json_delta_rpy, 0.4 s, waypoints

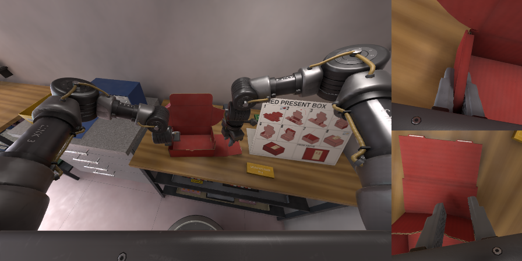R 506 -164 95, 6 -3 -100, -94 -34 -5, 32. L 569 132 36, 55 0 -84, 1 -100 0, 9. Base. Head 0 50. Camera 127 0 627, 64 0 -77, 0 -100 0

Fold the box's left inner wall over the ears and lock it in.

{"right": {"position": {"x": 0.9, "y": -30.4, "z": -19.6}, "rotation": {"roll": -5.0, "pitch": -2.8, "yaw": 29.0}, "grip": 0.16}, "left": {"position": {"x": -34.7, "y": 24.0, "z": -2.2}, "rotation": {"roll": 0.1, "pitch": -0.5, "yaw": -0.1}, "grip": 0.06}}
